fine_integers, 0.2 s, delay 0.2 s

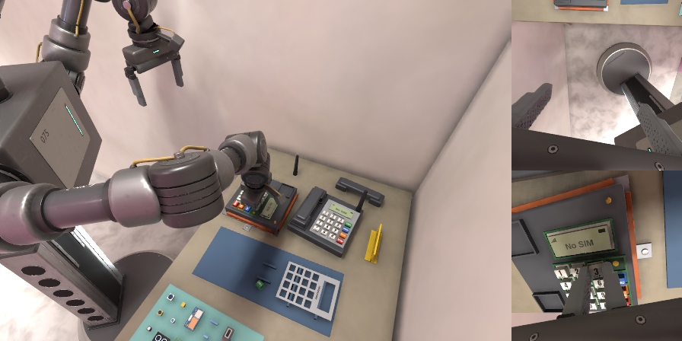R 594 -82 60, 5 21 -98, -61 -77 -19, 16. L 375 70 394, 0 0 -100, -76 -65 0, 110. Base. Camera 495 -614 754, 12 69 -71, 98 -19 -1
59378,-8200,6046,-27719,9504,314,1628,37550,7047,39436,-28539,13090,30,11000,0,0,0

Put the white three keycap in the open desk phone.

59371,-8295,5703,-27744,9415,330,1428,37549,7035,39437,-28537,13090,31,11000,-1,0,2
